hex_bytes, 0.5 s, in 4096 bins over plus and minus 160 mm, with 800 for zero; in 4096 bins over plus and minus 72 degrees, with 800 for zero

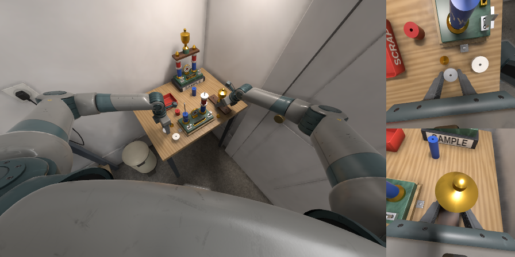R 191 710 624, -31 85 43, 81 0 58, 57. L -173 714 413, 0 100 0, 58 0 -81, 43. Base. Camera 729, 0 86 51, 100 0 0

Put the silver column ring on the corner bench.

800800800800800800A207FF7FB8018068057FF809800800800
